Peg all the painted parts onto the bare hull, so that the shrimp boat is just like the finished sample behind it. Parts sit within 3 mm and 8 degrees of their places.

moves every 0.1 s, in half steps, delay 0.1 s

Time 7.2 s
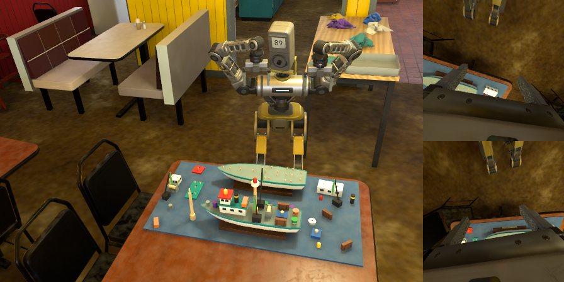C533 R548714705500600500599500485110e500684752 L620715680500600500599500486110e672683725

hold
R500494500 L500494500
R500482500e500482500 L500482500e500482500
R500466500e500464500 L500466500e500464500
R500452500e502456500 L500452500e498456500
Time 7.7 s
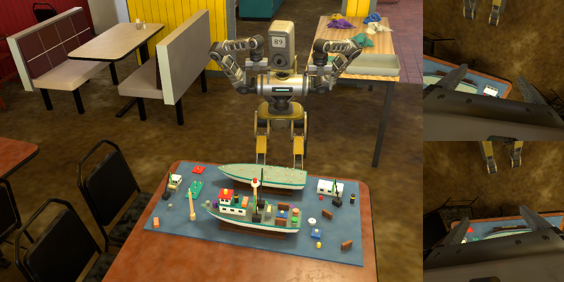C533 R548711705500600500599500485110e500683752 L620712680500600500599500486110e671682725

R500450500e502458500 L500452500e498458500
R500454500e502458500 L500454500e498458500
R500458500e500458500 L500458500e500458500
R500460500e500458500 L500460500e500458500
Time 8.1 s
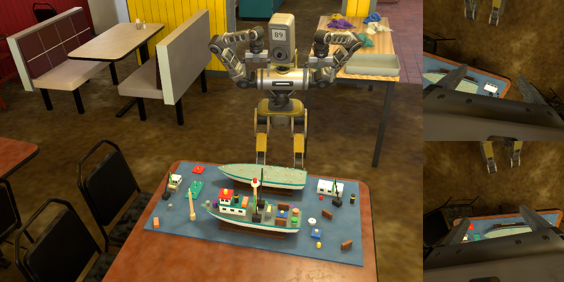C533 R548702705500600500599500485110e500674752 L620703680500600500599500486110e671673725

R500468500e496460500 L500468500e504460500
R500484500e494474500 L500484500e506472500
hold
hold
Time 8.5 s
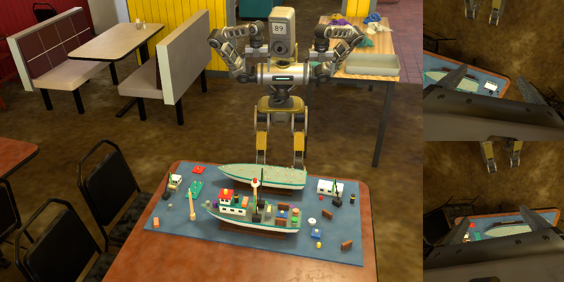C533 R548695705500600500599500485110e500666752 L620696680500600500599500485110e672664725

hold
hold
hold
B507500494
B520500482
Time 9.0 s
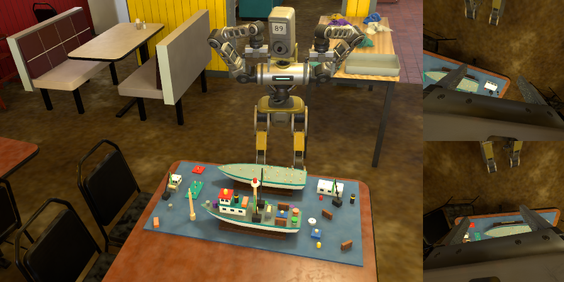C533 R548696705500600500599500485110e500666752 L620696680500600500599500486110e672665725

B536499469
L497502492 B548498459
B554498453
R498500500 B554498453
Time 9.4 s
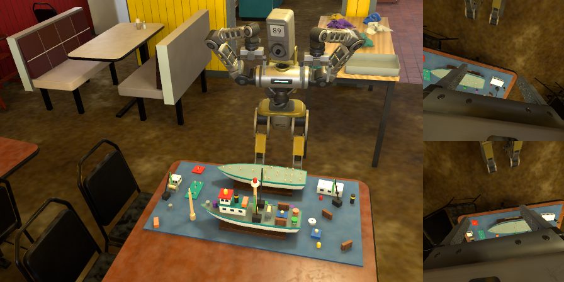C533 R540695696500600500597500477110e495666747 L610696665500600500597500477110e665664705

L498500502 B547498459
B535499469
B519499483
R504498504 L504496506 B508500496
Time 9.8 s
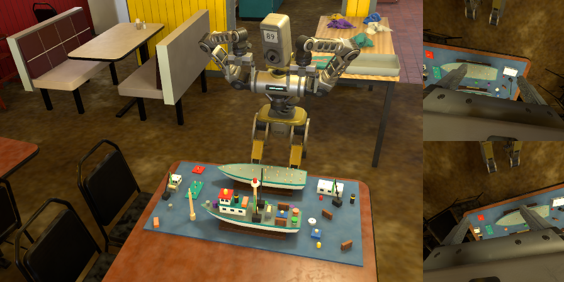C533 R525696682500600500594500465110e488666739 L591697643500600500594500466110e651664677

B510500503
L504500500 B522500505
B537500507
B548500509
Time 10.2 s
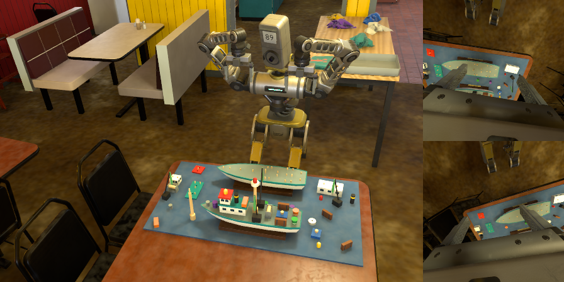C533 R524695678500600500594500465110e486666734 L590696639500600500594500465110e649664671

B557501511
B562501511
B564501512
B563500512
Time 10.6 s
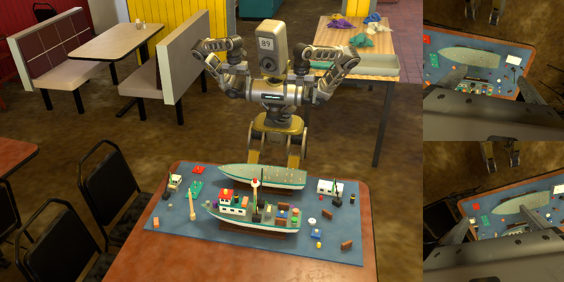C533 R518695654500600500595500468110e479666709 L585696616500600500595500468110e643665651

B560500511
B555501510
B546501509
B535500507
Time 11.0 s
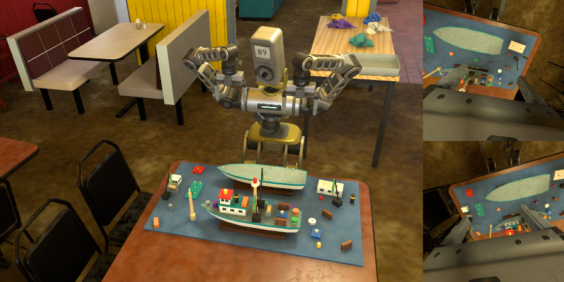C533 R511696626500600500596500471110e471666680 L580696591500600500596500471110e637665629

B523500504
B511500502
hold
L500498504
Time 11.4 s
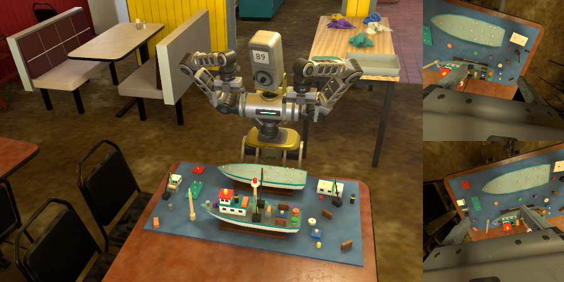C533 R509696614500600500596500473110e468666668 L578696580500600500596500473110e635665619

hold
hold
hold
hold
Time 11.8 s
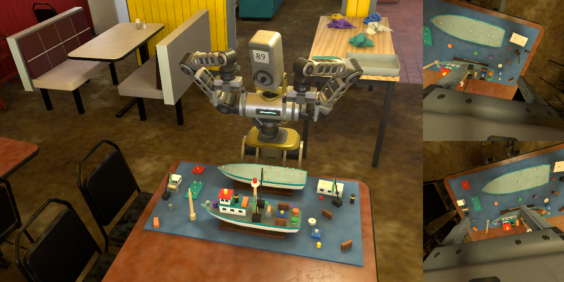C533 R510696615500600500596500473110e468666669 L578696581500600500596500473110e635665619

R517522483500500500460 L514520473500498500460e514520475
R533548463498502500460 L528544444498496500460e523532460
R542566449498502502460 L536566427498490500463e527536462
R542574449496504502474 L537574429496484500500e531542459
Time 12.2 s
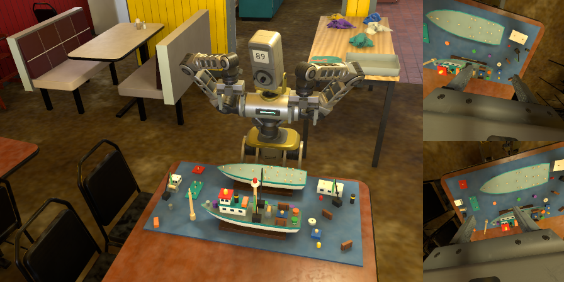C533 R512699613500600500596500473083e469666665 L580699577500600500597500474086e637668615

R542580453496506500500 L535578433496482500500
R542582453494506500500 L535582431496482502500
R540582453494506500500e529508458 L533584433494480500500
R540582453494506500500e535508457 L533584433494480500500e520544470
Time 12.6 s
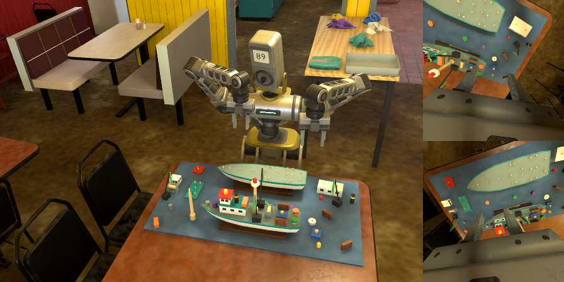C533 R522717600498600497595500469044e474667655 L589718560499600497599500487064e643677607

R540580453494506500500 L535582433494478500500e517550467
R540582453492506503500 L535584433494478500500e517554465
R541582455492506503500 L533582433494478498500e510548469
R541582455494506502500 L533582433492478499500e506548471
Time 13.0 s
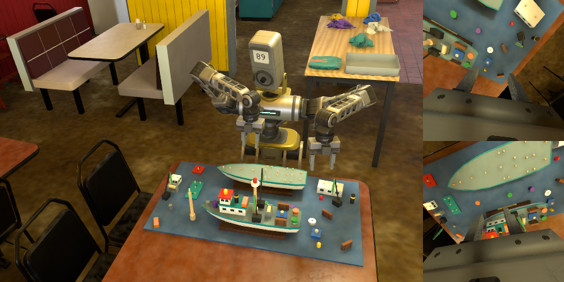C533 R530733591497600493594500465044e482669645 L595734547500600494600500501064e647687600

R540582453494506500500 L535584433494478498500e502552472
R538582453494506500500 L535584433494478500500
R537584457494506502500 L533582433494478500500
R533586461494506502500 L533582433494478498500
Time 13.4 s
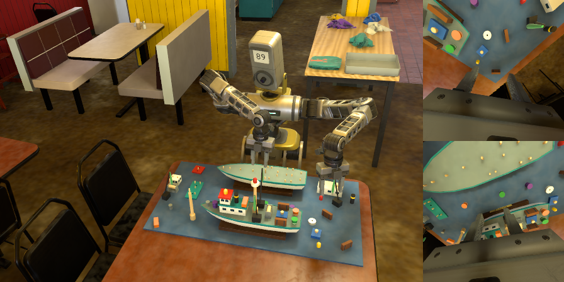C533 R538751581495599489592500461044e493675633 L602752533502599490598500517064e647698593

R526592470494506500500 L535584433494480498500
R516596479494504500500 L533584435494482498500e476556470
R505598488496502502500e515554461 L530586442494482498500
R499596492498502500500e495566458 L526590448496484498500
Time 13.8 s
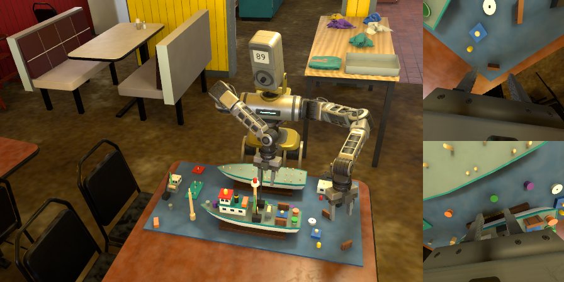C533 R545773573493599485590500456044e502684623 L611772516505599486594500534064e642708587

R495582492e489562467 L519580460498490498500
R495562492e488554475 L510564477498496498500
R498532496e489534485 L503536492
R498510498
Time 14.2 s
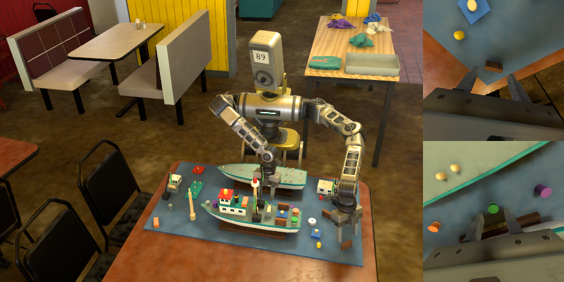C533 R545791571492599485590500456044e500697616 L615790508507599485591500542064e635720582

hold
hold
hold
hold
R500512500
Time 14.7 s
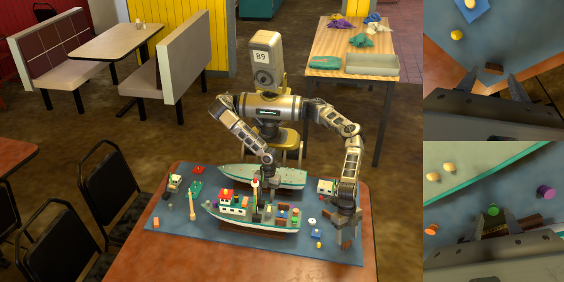C533 R544793571493599485590500456044e500699615 L615791508508598484591500542064e635720582

R500526498500500502500e499524492
R500532496e495534488
R500530496e495530490
R498518498
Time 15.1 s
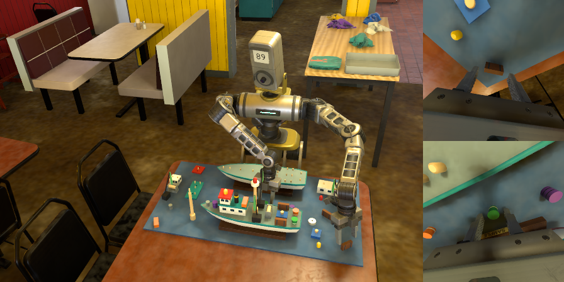C533 R544797571492598485590501456044e499703614 L615791508508598484591500542064e635720582

hold
R500500500
hold
R500500500498500500460
R500500500498500500460
